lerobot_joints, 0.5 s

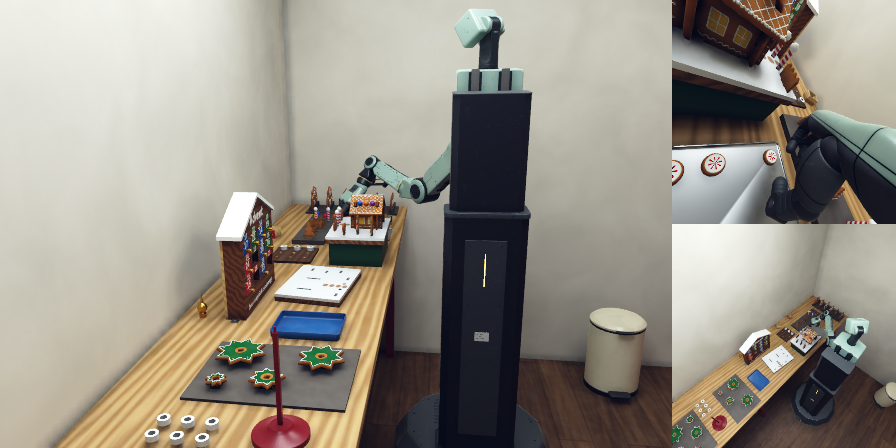R joints -42 41 64 38 -99 -88, 472 513 918, 8 8 -99, -72 70 0, 27, tips 22 25 129, 22 89 131, 8 52 90, -13 48 80. Torso joints 664. Base. Camera -1964 172 1611, 95 16 -28, 16 -99 -2
{"j1.pos": -41.6, "j2.pos": 41.1, "j3.pos": 63.6, "j4.pos": 37.8, "j5.pos": -99.0, "j6.pos": -88.2, "grip.pos": 23, "thumb_x.pos": 21.7, "thumb_y.pos": 24.8, "thumb_z.pos": 129.0, "index_x.pos": 21.7, "index_y.pos": 89.1, "index_z.pos": 131.3, "middle_x.pos": 8.3, "middle_y.pos": 52.3, "middle_z.pos": 89.6, "ring_x.pos": -13.5, "ring_y.pos": 48.3, "ring_z.pos": 79.7, "t1.pos": 664.5, "forward.pos": 0.0, "left.pos": 0.0, "turn_left.pos": 0.0}

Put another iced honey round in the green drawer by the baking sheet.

{"j1.pos": -44.7, "j2.pos": 43.4, "j3.pos": 55.6, "j4.pos": 37.2, "j5.pos": -96.6, "j6.pos": -83.7, "grip.pos": 24, "thumb_x.pos": 21.7, "thumb_y.pos": 24.4, "thumb_z.pos": 129.2, "index_x.pos": 22.2, "index_y.pos": 88.1, "index_z.pos": 130.7, "middle_x.pos": 7.3, "middle_y.pos": 52.3, "middle_z.pos": 89.6, "ring_x.pos": -13.5, "ring_y.pos": 48.8, "ring_z.pos": 80.1, "t1.pos": 664.4, "forward.pos": 0.0, "left.pos": 0.0, "turn_left.pos": 0.0}
